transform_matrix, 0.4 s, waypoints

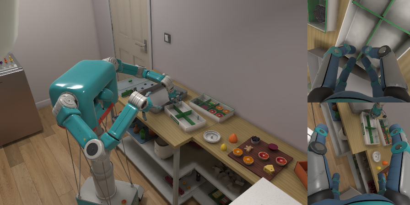R 426 -95 410, -5 77 -64, 100 3 -4, 126, tips 0 -73 123, 72 0 123, 0 72 123, -72 0 123. L 476 451 112, 31 30 -90, 44 -88 -15, 20, tips 0 17 123, 16 0 123, 0 -16 123, -17 0 123. Base. Camera 804 -1185 1172, -25 80 -54, 96 28 -3
right matrix: 0.013 0.999 -0.046 0.426 0.637 0.027 0.770 -0.095 0.771 -0.039 -0.636 0.410; gripper: 0.126; thumb: 0.000 -0.073 0.123; index: 0.072 0.000 0.123; middle: 0.000 0.072 0.123; ring: -0.072 0.000 0.123
left matrix: 0.843 0.442 0.306 0.476 0.354 -0.885 0.302 0.451 0.404 -0.146 -0.903 0.112; gripper: 0.020; thumb: 0.000 0.017 0.123; index: 0.016 0.000 0.123; middle: 0.000 -0.016 0.123; ring: -0.017 0.000 0.123
base: 0.000 0.000 0.000

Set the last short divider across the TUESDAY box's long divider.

right matrix: 0.012 0.999 -0.045 0.426 0.637 0.027 0.770 -0.095 0.771 -0.038 -0.636 0.410
left matrix: 0.513 0.804 0.301 0.421 0.752 -0.590 0.295 0.508 0.415 0.075 -0.907 0.117; middle: 0.000 -0.017 0.123
